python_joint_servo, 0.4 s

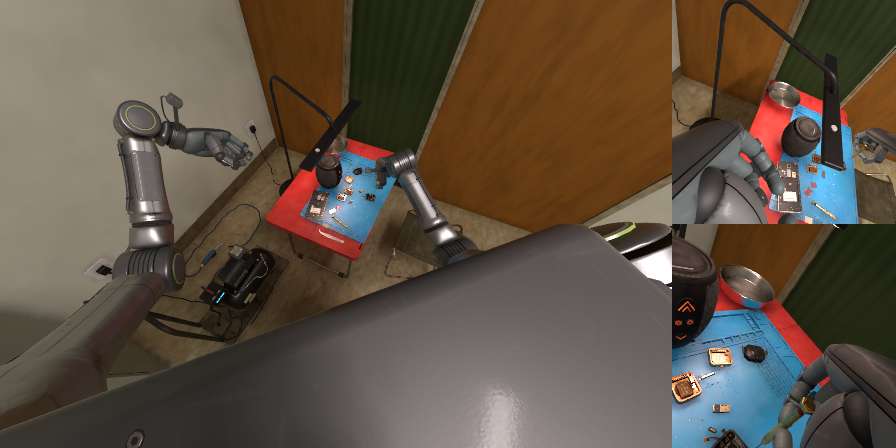R joints 16 21 94 7 -75 25, 658 -404 91, 0 1 -100, 95 -32 0, 0, tips 22 44 127, 23 65 130, 8 54 74, -12 51 67, -26 50 60. L joints 45 10 85 58 -102 35, 663 51 341, -54 -60 -60, -84 38 38, 11, tips 21 -35 128, 21 -76 130, 8 -51 88, -12 -48 78, -26 -46 71. Torso joints 531. Camera 120 -24 804, 49 -17 -85, -33 -94 0
right.servo_j([0.278, 0.363, 1.640, 0.127, -1.305, 0.430])
right.gripper.move(0.000)
right.move_thumb(0.022, 0.044, 0.127)
right.move_index(0.023, 0.065, 0.130)
right.move_middle(0.008, 0.054, 0.074)
right.move_ring(-0.012, 0.051, 0.067)
right.move_little(-0.026, 0.050, 0.060)
left.servo_j([0.777, 0.178, 1.476, 1.016, -1.788, 0.612])
left.gripper.move(0.011)
left.move_thumb(0.021, -0.035, 0.128)
left.move_index(0.021, -0.076, 0.130)
left.move_middle(0.008, -0.051, 0.088)
left.move_ring(-0.012, -0.048, 0.078)
left.move_little(-0.026, -0.046, 0.071)
torso.move(0.531)

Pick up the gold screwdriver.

right.servo_j([0.311, 0.272, 1.621, -0.159, -1.448, 0.756])
right.move_thumb(0.024, 0.052, 0.124)
right.move_index(0.024, 0.057, 0.125)
right.move_middle(0.008, 0.053, 0.075)
left.move_index(0.021, -0.076, 0.129)
left.move_little(-0.025, -0.046, 0.070)
